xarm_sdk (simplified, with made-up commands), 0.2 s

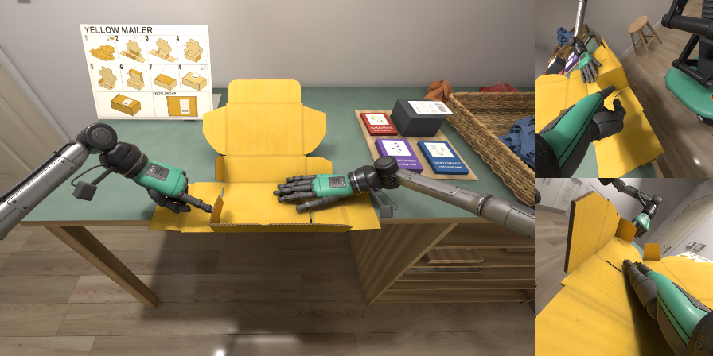R 513 -113 771, 2 39 -92, 2 92 39, 29, tips 56 104 74, 27 143 97, 5 153 102, -17 144 99, -40 123 85. L 458 219 845, 0 5 -100, 2 100 5, 0, tips 30 -83 87, 25 -141 100, 5 -40 64, -10 -38 59, -21 -38 55. Base. Head 0 41. Camera 126 1 1317, 68 0 -73, 0 -100 0
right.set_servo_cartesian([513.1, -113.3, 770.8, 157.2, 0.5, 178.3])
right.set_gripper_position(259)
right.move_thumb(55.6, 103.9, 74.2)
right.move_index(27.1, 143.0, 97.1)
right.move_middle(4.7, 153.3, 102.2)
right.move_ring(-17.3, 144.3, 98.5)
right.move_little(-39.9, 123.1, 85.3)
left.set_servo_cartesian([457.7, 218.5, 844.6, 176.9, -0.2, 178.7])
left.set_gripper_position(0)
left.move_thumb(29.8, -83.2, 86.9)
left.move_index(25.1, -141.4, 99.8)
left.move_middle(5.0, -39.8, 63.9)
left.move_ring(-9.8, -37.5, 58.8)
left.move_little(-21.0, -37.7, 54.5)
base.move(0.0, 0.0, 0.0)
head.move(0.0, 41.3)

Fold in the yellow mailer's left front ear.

right.set_servo_cartesian([510.6, -117.5, 756.0, 161.1, -0.4, 178.6])
right.set_gripper_position(130)
right.move_thumb(55.9, 103.7, 74.3)
right.move_index(27.6, 135.6, 104.6)
right.move_middle(4.8, 137.1, 116.8)
right.move_ring(-17.4, 142.0, 101.1)
right.move_little(-39.9, 123.6, 84.2)
left.set_servo_cartesian([453.7, 187.0, 835.2, 177.4, -0.1, 175.9])
left.move_thumb(29.8, -82.4, 86.2)
left.move_index(25.1, -146.3, 93.3)
left.move_middle(5.0, -39.8, 63.8)
left.move_ring(-9.9, -37.4, 58.5)
left.move_little(-20.6, -37.7, 54.6)
